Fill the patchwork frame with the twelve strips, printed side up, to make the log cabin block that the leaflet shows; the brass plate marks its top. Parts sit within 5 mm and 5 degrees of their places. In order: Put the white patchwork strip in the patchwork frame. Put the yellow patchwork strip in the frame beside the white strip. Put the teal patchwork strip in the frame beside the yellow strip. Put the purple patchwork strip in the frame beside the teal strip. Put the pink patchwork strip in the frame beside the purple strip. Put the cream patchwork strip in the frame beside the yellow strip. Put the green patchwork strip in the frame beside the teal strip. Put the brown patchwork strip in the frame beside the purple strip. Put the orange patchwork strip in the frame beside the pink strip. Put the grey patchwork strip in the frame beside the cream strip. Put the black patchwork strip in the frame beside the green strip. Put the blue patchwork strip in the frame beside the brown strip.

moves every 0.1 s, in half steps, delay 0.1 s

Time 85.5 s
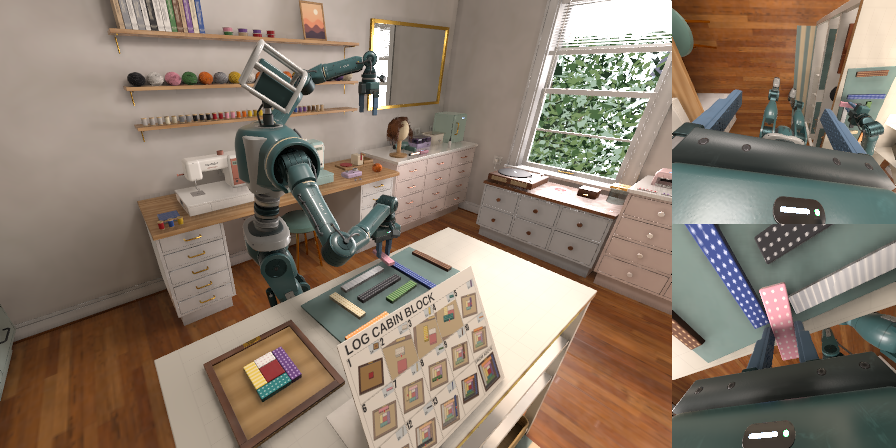C527 R546663501500600500411500455029e504618442 L538546617501600500540500408110e468514623

R503502503
hold
hold
hold
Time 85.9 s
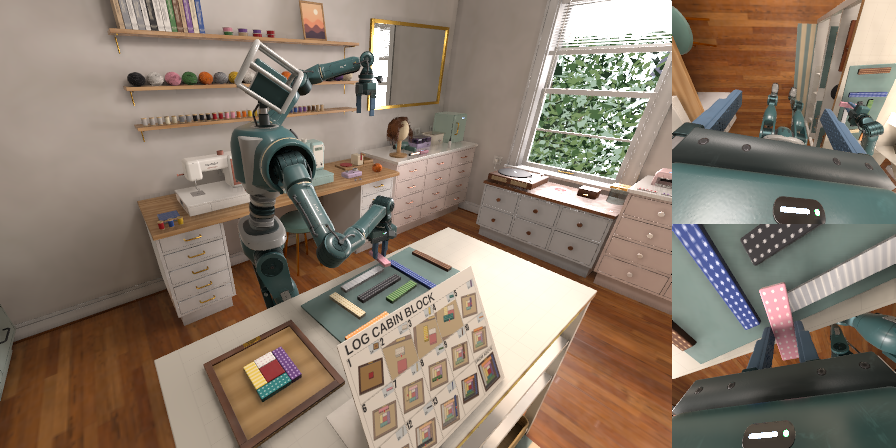C527 R544663500499600500410499455029e500618441 L537547617500600500540500408110e464514622

hold
hold
hold
hold
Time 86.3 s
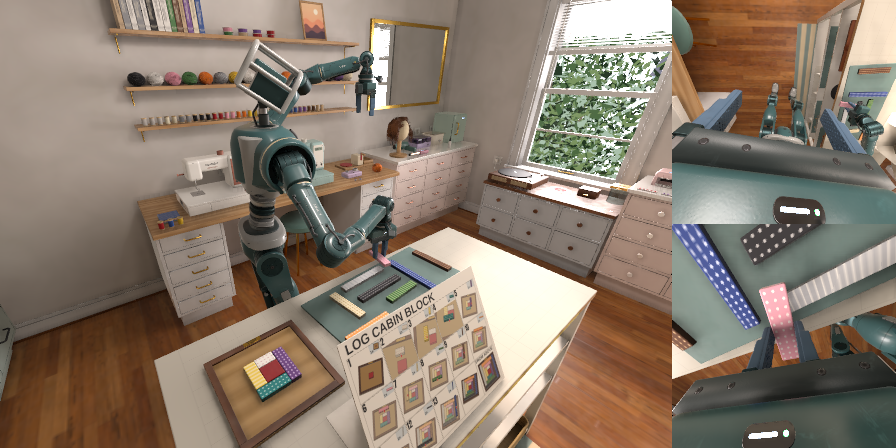C527 R544663500499600500410500455029e499618441 L536547617501600500540500408110e464514622

hold
R492500483500506500500
R483500462500512500500
R468500435500518500500
